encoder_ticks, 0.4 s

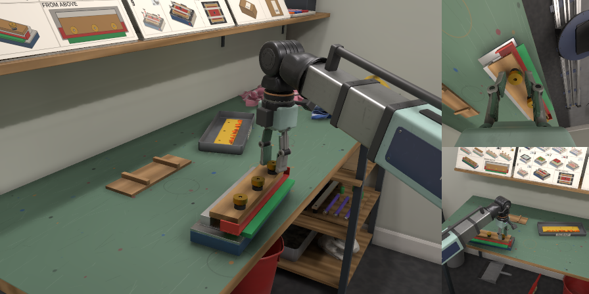R joints 26 103 75 75 0 -103 -95, 581 -264 94, 0 0 -100, -93 37 0, 37. Torso joints 495. Base. Camera 235 565 469, 47 -81 -36, -86 -51 3
2349,3218,75,75,2049,876,972,37,495,0,0,2048

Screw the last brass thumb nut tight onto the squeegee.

2349,3218,75,75,2049,876,962,21,495,0,0,2048
